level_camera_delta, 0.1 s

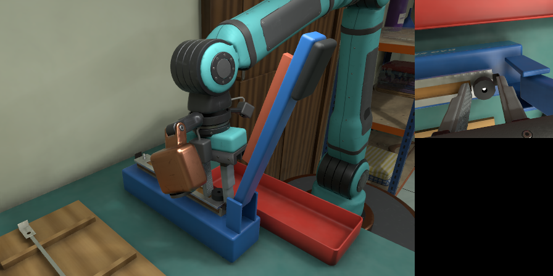R 18 339 479, 10 99 -9, 80 -14 -58, 34. Camera 442, 0 43 90, 100 0 0

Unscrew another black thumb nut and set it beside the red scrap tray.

R500499500507572493500
